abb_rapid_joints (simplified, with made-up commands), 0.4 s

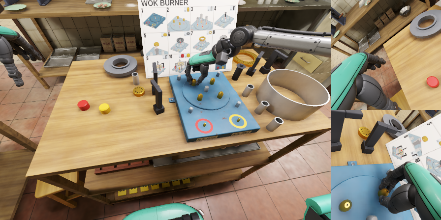R joints 109 60 -109 96 105 -44 -18, 563 -211 56, -1 0 -100, 68 74 -1, 9, tips 13 34 124, 24 57 125, 5 58 125, -10 43 56, -22 42 51. L joints 99 72 -77 111 71 -73 41, 542 298 179, 0 0 -100, -100 -1 0, 96, tips 15 12 123, 21 -106 124, 4 -106 125, -13 -107 122, -28 -104 102. Torso joints 219. Base. Head -10 42. Camera 147 -14 422, 61 -13 -78, -17 -99 3
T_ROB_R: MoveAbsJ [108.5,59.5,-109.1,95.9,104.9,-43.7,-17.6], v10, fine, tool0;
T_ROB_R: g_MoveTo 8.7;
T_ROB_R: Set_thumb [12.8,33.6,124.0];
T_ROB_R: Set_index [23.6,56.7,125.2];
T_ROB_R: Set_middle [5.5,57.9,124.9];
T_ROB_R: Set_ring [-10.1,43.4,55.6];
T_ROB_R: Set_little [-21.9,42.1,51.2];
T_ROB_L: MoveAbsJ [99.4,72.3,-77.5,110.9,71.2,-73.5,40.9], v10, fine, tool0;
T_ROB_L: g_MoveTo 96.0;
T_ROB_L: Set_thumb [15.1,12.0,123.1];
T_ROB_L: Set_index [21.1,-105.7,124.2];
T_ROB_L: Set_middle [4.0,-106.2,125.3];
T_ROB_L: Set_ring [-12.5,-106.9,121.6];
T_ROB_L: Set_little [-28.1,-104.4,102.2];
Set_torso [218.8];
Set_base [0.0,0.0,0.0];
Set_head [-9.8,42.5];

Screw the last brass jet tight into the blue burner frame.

T_ROB_R: MoveAbsJ [114.2,58.8,-115.2,108.3,65.6,-49.4,51.7], v150, fine, tool0;
T_ROB_R: g_MoveTo 0.0;
T_ROB_R: Set_thumb [17.9,57.6,115.0];
T_ROB_R: Set_index [20.8,43.3,119.9];
T_ROB_R: Set_middle [5.3,46.8,119.8];
T_ROB_R: Set_ring [-10.4,42.8,55.7];
T_ROB_R: Set_little [-21.4,41.9,51.4];
T_ROB_L: MoveAbsJ [99.4,72.4,-77.5,110.9,71.2,-73.5,40.9], v10, fine, tool0;
Set_base [-0.1,-0.1,0.0];
